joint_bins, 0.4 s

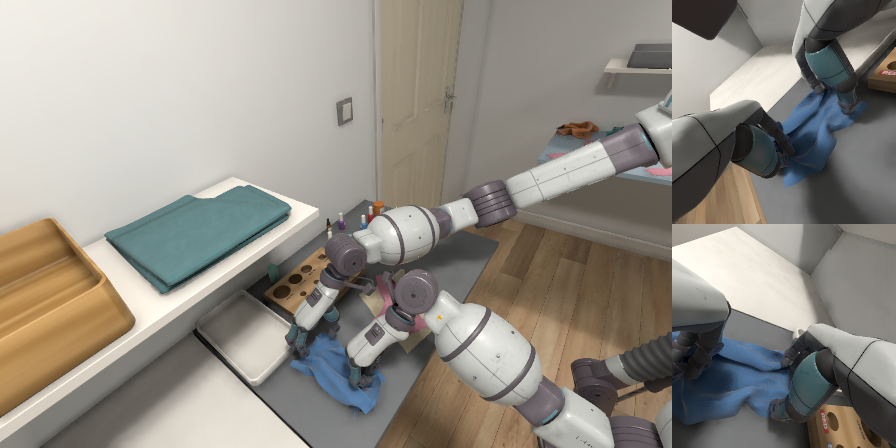R joints 76 6 -56 60 48 -56 -6, 868 147 41, 0 1 -100, 68 73 1, 63, tips 22 16 153, 30 99 154, 6 100 154. L joints 43 12 -22 102 -16 -100 61, 726 201 36, 1 2 -100, -69 -72 -2, 0, tips 21 -57 150, 34 -65 153, 5 -66 153. Torso joints 483. Base. Camera 624 604 755, 27 -78 -57, -96 -27 -9

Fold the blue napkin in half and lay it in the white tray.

126 129 128 127 127 131 127 117 128 129 128 128 126 128 128 125 128 128 128 128 128 128 128 128 0 128 128 128 128 128 128 128 128 128 128 128 128 128
